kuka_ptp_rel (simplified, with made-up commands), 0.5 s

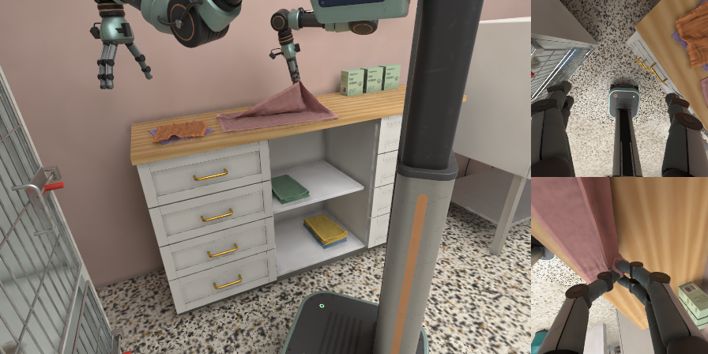R joints 3 61 94 48 -104 71, 391 -578 1044, -15 -22 -96, 37 -92 15, 0, tips 0 -7 146, 12 5 147, -12 4 147. L joints 57 -16 58 -10 -116 100, 639 91 1149, 0 0 -100, 0 -100 0, 126, tips 0 75 145, 12 -74 147, -12 -74 147. Torso joints 868. Camera -54 730 1249, 39 -81 -44, -91 -40 -7

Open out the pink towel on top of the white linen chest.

R: PTP_REL {A1 2.05, A2 -0.71, A3 -2.17, A4 -2.34, A5 -1.95, A6 -1.88}
L: PTP_REL {A1 -0.05, A2 -0.04, A3 0.11, A4 -0.06, A5 -0.05, A6 0.00}
